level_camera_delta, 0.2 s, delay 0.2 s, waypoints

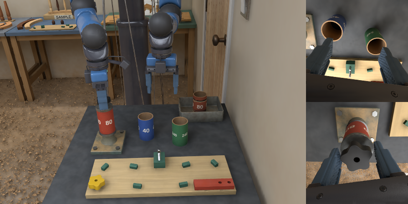R -188 461 854, 0 100 0, 16 0 -99, 57. L 14 444 895, 0 100 0, 99 0 -14, 80. Base. Camera 640, -2 48 88, 100 4 0

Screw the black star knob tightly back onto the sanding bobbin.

R501500501500401500500 L500500500 B500499500
